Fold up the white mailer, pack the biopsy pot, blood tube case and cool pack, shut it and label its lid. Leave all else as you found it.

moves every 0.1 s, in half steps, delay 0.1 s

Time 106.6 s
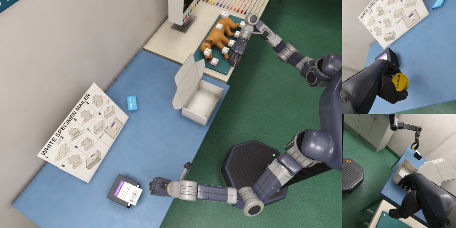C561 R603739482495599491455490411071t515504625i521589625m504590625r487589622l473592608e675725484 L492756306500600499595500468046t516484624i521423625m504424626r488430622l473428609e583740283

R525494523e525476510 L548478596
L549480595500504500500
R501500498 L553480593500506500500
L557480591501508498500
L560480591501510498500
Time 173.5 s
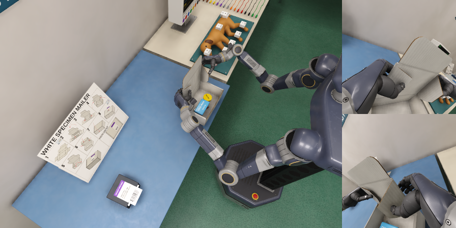C561 R544736454453536420414500551045t513515624i521575626m504575625r487575622l473578609e651758450 L522737423547535581587500450004t518463623i523444625m507445624r487446621l474446609e570752315

R489496485i500494500m500495500r500495500l500496500
R489498485i500494500m500495500r500495500l500496500 Lr501504499l502501499
R487500484i500494500m500495500r500495500l500496500
R487502484t501500500i500494500m500495500r500495500l500496500
R489502488i500494500m500495500r500495500l500496500 Lr501505498l500499500
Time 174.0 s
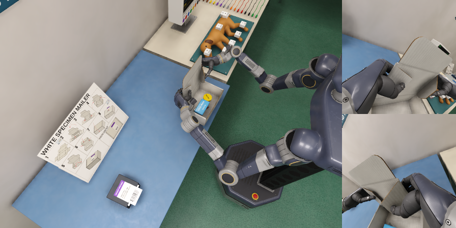C561 R541736451453536420414500551038t514514624i521567626m504568625r487568622l473573609e649758450 L522737423547535581587501450004t518463623i523444625m507445624r488446621l475446608e570752315

R494500492i500494500m500495500r500495500l500495500
R495500493i500494500m500495500r500495500l500495500
R494502492i500499499m500495500r500495500l500495500 Ll498499500
R492502491i500500499m500495500r500495500l500495500
R492502491m500495500r500494500l500495500 Lm498517489l498499500
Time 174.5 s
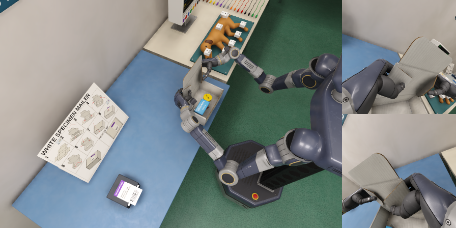C561 R539736449452536420414500551032t514513624i521560626m504560625r487560622l473566609e648758449 L522737423547535581587501450004t518464623i523445625m507445624r488446621l475445608e570752315

R492500494t501505500m500499500r500495500l500493500
R494500495t502523496i500490497m500496497l500493500
Rt504539489i499482493m500492495
Rt505545483i499478490m501489494
Rt503528488i499481490m501489494
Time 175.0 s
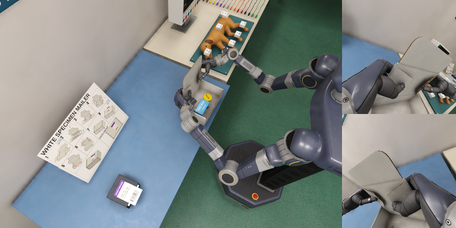C561 R537736447453536420414500551009t516531622i521555624m504555624r487554622l473556610e647757449 L522737423547535581587501450004t517464623i522445625m506445624r488446621l473444608e570752315

Rt503529487i500476489m501485494r500495500l500496500
Rt504530486i501474488m500483493r500494500l499494500
Rt504531485i500474488m501483493r501492497
R503502497502500501500t504533484i499474487m501483491r502491496 L504510501499500502500
R506506492503500505500 L507506498502500504500
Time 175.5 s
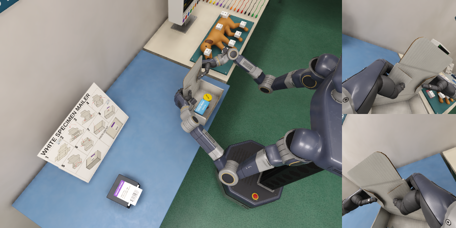C561 R537736447452536420414500551005t516533622i520552624m505552625r487551623l472551610e647757449 L523737423547535581586501450004t517464623i522445625m506445624r488446621l473444608e570752315

R515508489507498511500 L512506495505500507500
R521508484512498517500 L520508491505500509500
R528512479517500524500 L526512488507500514500
R536516475518500528500 L531516484509500518500
R537522474521500531500t502535483m502485492l501497499 L532522483510498519500
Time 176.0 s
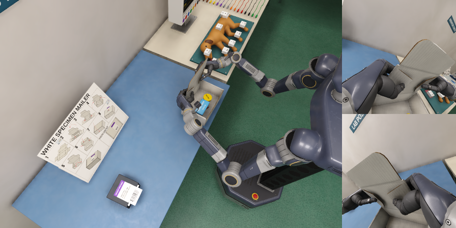C561 R540736445447535423415482550004t516532623i521551625m503551625r488550622l472550610e652762443 L526737421544534583586510450004t516465623i522446624m506445624r488445622l473443609e576756314

R537528474522500533500 L532528483510498519500t496464481i497516492m500516490
R535532477522500533500 L531534484510500516500i498514493l501503499e559530497
R531536479520500532500 L527538486510500516500t498462480i497509496m500514491e558526499
R525536482517500527500t504537482i498479488l502496498 L520540491509500515500t500460479i495499500m502513492
R520536485513500521500 L515540494507500511500t511458478i495510494m501510496r500508496l499504499
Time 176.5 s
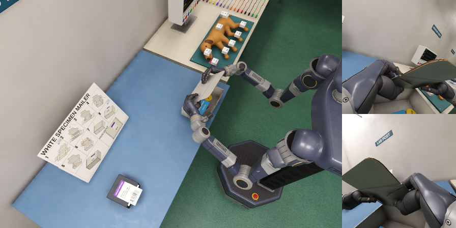C561 R550741439435530431429443541005t514530623i521549624m505550625r488552623l472552610e664769427 L535741415537531587581535453004t509468623i523452622m506447623r488441623l474438609e594765313

R512532489510500516500i498481489l502494498 L508536496505498507500t511458478i497512493r500508497l499504499
R506526492505500509500 L503532500502498501500l499504499
R501522496500500503500 L500526503r500508497
L496522505497500495500l497504499
hold
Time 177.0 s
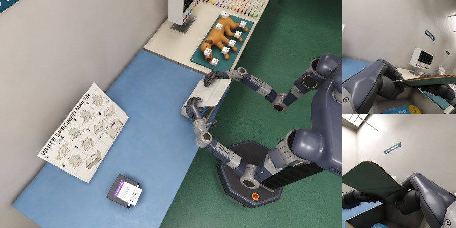C561 R553744437431527433438430535005t513530623i521548624m505551625r487552623l472553611e666769424 L538744413534530589578544455005t509469624i521454621m505445624r488439623l475435609e599767314

hold
hold
R497502503500500500500 Lr500508497l497504500
Rt506538482i498482490r501490495
hold
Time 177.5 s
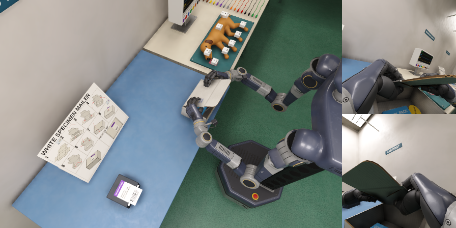C561 R553744437431528434439428533005t514529623i521548624m505550625r487552623l472552610e666769424 L538744413534530589578544455005t509469623i521454621m505445624r488439622l475435609e599767314

hold
R499500502500500500500
hold
hold
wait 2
R499500502500500500500
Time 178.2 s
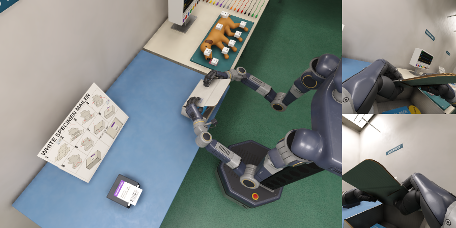C561 R553744437431528434440427533005t514529623i521548624m505550625r486551622l471551610e665769425 L538744414534530589578544455005t509469623i521453621m505445624r488439622l475435609e599767314

Rt506538482m501487492r503491495l504495498
hold
hold
Rt503525492i499489495m502492496r500495498l502498499
Rt501504499i500498499m501498499r500499500l500499500
R500502500t500499500i500501500m500501500r499501500l500501500
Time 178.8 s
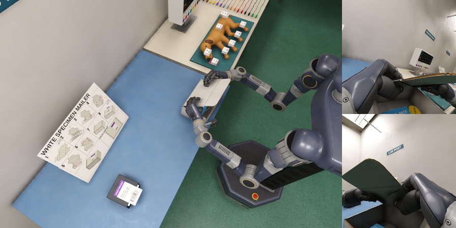C561 R553744438431528433440427532006t514528623i521549624m503550625r488551622l472550610e665769425 L538744414534530589578544455005t509469623i521453621m505445624r488439622l475435609e599767314

Rt500498500i500503500m500503500r500503500l501502500
Rt500498499i500504500m500504500r500504500l502501499
Rt501496499i500510500m500509500r500509500l500507500
Rt501489500i500519501m501517500r500515500l500523499
Rt502481500i500523501m501519500r500524499l500530499
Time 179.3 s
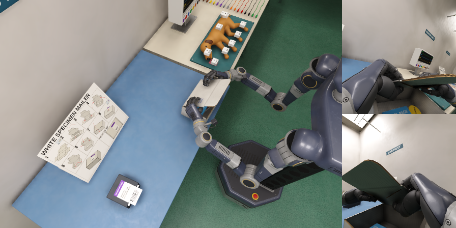C561 R553744437431528434440427532019t513522623i521556624m503557625r487558622l472556610e665769425 L538744414534530589578544455005t509469623i521453621m505445624r488438622l475434609e599767314

Rt503482500i500519501m501516500l501521499
Rt502487500m500512500l501510499
Rt502494500
Rt501499501l500501500
Rt501503501
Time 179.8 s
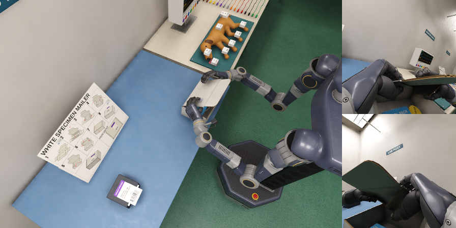C561 R553744437431528434440427532063t516501623i521579625m504579625r487580621l473582609e665769425 L538744414534530589578544455005t509469623i521453621m505445624r488438622l475434609e599767314

Rt500505501
Rt500506500
Rt500507500
Rt500507500
Rt499506500
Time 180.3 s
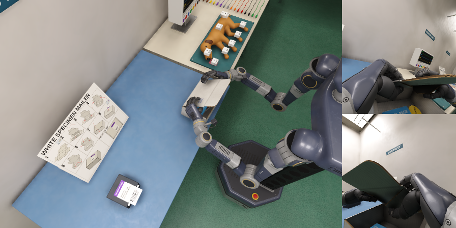C561 R553744437431528433440427532057t516507624i521579625m504579625r487580621l472582609e665769425 L538744414534530589578544455005t509469623i521453621m505445624r488438622l475434609e599767314

Rt499505500
Rt499504500
Rt499504500
hold
hold
